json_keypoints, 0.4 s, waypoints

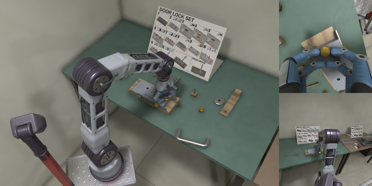R 543 -354 59, 1 0 -100, -29 96 -1, 24, tips 18 -20 131, 18 20 131, -18 9 131, -18 -9 131. Base. Camera -295 -185 1143, 64 -3 -77, -17 -98 -10
{"arm": {"points": [542.2, -353.6, 179.0, 549.8, -375.2, 59.1, 536.8, -332.9, 58.8], "thumb": [18.3, -20.5, 131.1], "index": [18.4, 19.8, 130.7], "middle": [-18.4, 9.0, 130.9], "ring": [-18.4, -8.6, 130.9]}, "base": [0.0, 0.0, 0.000]}

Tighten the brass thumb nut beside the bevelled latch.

{"arm": {"points": [543.6, -355.9, 179.0, 546.5, -368.5, 59.1, 542.6, -344.5, 58.9], "thumb": [18.3, -2.5, 120.8], "index": [18.4, -3.5, 116.1], "middle": [-18.4, -13.0, 114.0], "ring": [-18.4, 13.4, 114.0]}, "base": [-0.1, 0.0, 0.000]}
